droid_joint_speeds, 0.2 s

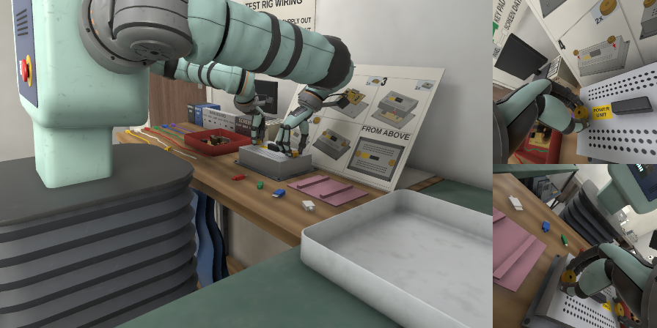R joints 79 25 -72 57 155 -126 -77, 479 -73 882, 0 0 -100, -98 20 0, 20, tips 13 21 105, 21 54 106, 5 54 105. L joints 73 34 -75 106 86 -131 164, 479 77 882, 0 1 -100, -84 -55 0, 21, tips 13 -21 105, 20 -54 106, 6 -54 106. Torso joints 254. Base. Camera -141 -713 1144, 56 76 -32, 80 -60 -1

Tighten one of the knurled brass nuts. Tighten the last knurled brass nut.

[-0.07, 0.12, 0.07, 0.14, -0.10, 0.29, 0.20, 0.96, 0.005, 0.060, -0.018, -0.005, -0.018, -0.010, 0.000, -0.014, -0.011, -0.11, 0.10, 0.07, 0.14, -0.36, 0.29, -0.57, 0.96, 0.006, -0.065, -0.020, -0.006, 0.034, -0.015, -0.005, 0.022, -0.015, 0.000, 0.000, 0.000, 0.00]
